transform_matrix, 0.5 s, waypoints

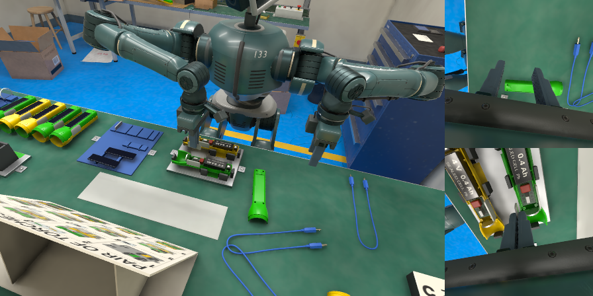R 388 -63 93, 0 -1 -100, 100 -6 0, 2. L 369 271 133, 0 0 -100, 100 1 0, 44. Base. Camera 894 137 571, -72 -16 -67, -27 96 6
right matrix: 0.062 0.998 -0.003 0.388 0.998 -0.062 -0.010 -0.063 -0.011 -0.002 -1.000 0.093; gripper: 0.002
left matrix: -0.008 1.000 0.004 0.369 1.000 0.008 -0.001 0.271 -0.001 0.004 -1.000 0.133; gripper: 0.044
base: 0.000 0.000 0.000

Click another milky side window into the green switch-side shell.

right matrix: 0.001 1.000 -0.007 0.391 1.000 -0.002 -0.004 -0.052 -0.004 -0.007 -1.000 0.070; gripper: 0.000
left matrix: -0.008 1.000 0.004 0.369 1.000 0.008 -0.002 0.272 -0.002 0.004 -1.000 0.134
